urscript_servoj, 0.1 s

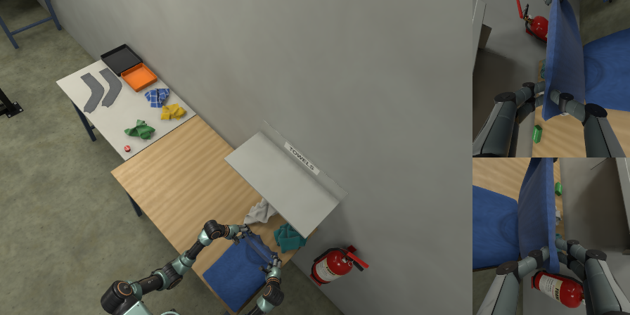R joints 37 -7 91 20 -83 -3, 706 -88 297, 64 45 -62, 70 0 71, 4, tips 0 -8 143, 12 13 146, -12 13 146. L joints 37 -6 92 21 -83 -3, 705 97 297, 64 -45 -62, -70 0 -72, 3, tips 0 6 140, 12 -14 146, -12 -13 146. Torso joints 761. Base. Camera 195 -113 1944, 41 30 -86, 72 -69 10
servoj([0.6453, -0.1291, 1.5910, 0.3442, -1.4509, -0.0603]) # right
rq_move(247) # right
set_thumb([0.000, -0.008, 0.143]) # right
set_index([0.012, 0.013, 0.146]) # right
set_middle([-0.012, 0.013, 0.146]) # right
servoj([0.6434, -0.1025, 1.5972, 0.3693, -1.4546, -0.0601]) # left
rq_move(250) # left
set_thumb([0.000, 0.006, 0.140]) # left
set_index([0.012, -0.014, 0.146]) # left
set_middle([-0.012, -0.013, 0.146]) # left
set_torso([0.761])
set_base([0.000, 0.000, 0.0000])

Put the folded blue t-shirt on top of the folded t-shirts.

servoj([0.5609, -0.1370, 1.6875, 0.3481, -1.4733, -0.0645]) # right
rq_move(255) # right
set_thumb([0.000, 0.001, 0.139]) # right
set_index([0.012, 0.001, 0.141]) # right
set_middle([-0.012, 0.001, 0.141]) # right
servoj([0.5575, -0.1052, 1.6955, 0.3798, -1.4724, -0.0640]) # left
rq_move(255) # left
set_thumb([0.000, -0.014, 0.128]) # left
set_index([0.012, 0.009, 0.134]) # left
set_middle([-0.012, 0.010, 0.134]) # left
